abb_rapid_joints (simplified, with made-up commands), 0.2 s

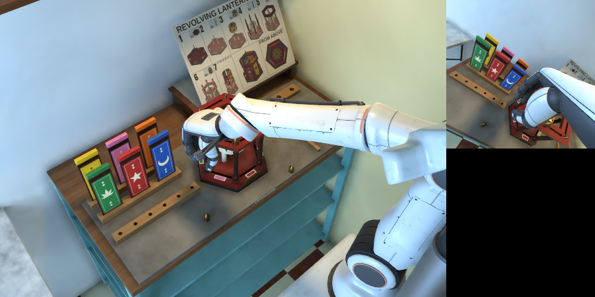R joints -16 -13 127 -30 35 22, 538 112 220, 3 -1 -100, 100 -1 3, 27, tips 21 43 177, 34 91 178, 9 91 177, -14 57 94, -30 55 84. Torso joints 483. Base. Camera -92 539 1129, 52 -41 -75, -64 -77 -2
MoveAbsJ [-15.6,-13.0,126.8,-30.0,35.2,21.8], v10, fine, tool0;
g_MoveTo 26.9;
Set_thumb [21.1,42.6,176.7];
Set_index [34.0,90.5,177.8];
Set_middle [9.2,91.1,177.4];
Set_ring [-13.9,57.2,94.0];
Set_little [-29.9,55.0,84.4];
Set_torso [482.8];
Set_base [0.0,0.0,0.0];

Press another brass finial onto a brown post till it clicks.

MoveAbsJ [-18.2,-11.4,132.4,-35.2,29.5,32.9], v300, fine, tool0;
Set_thumb [21.1,42.1,176.7];
Set_middle [9.2,91.0,177.4];
Set_ring [-14.0,57.0,93.7];
Set_little [-29.7,55.2,83.8];
